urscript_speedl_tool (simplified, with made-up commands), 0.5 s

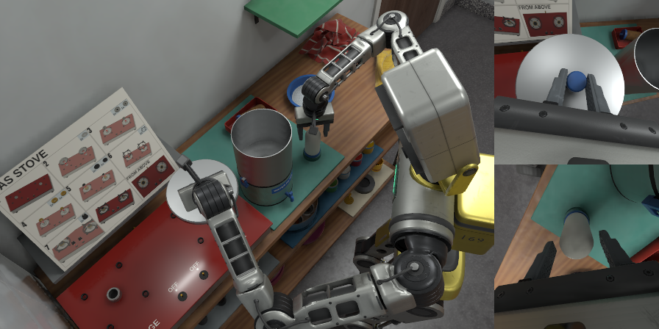R 106 1149 844, 0 100 1, -99 0 -11, 68. L -198 918 540, -29 75 60, 90 0 43, 29. Base. Camera 1276, -8 84 54, 100 9 0

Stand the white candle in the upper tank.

right: speedl(in_tool([0.000, 0.000, 0.028, -0.01, 0.01, 0.00]), a=5)
right: rq_move(97)
left: speedl(in_tool([0.000, 0.000, 0.000, 0.00, 0.00, 0.00]), a=5)
left: rq_move(212)
set_base([0.000, 0.000, 0.000])
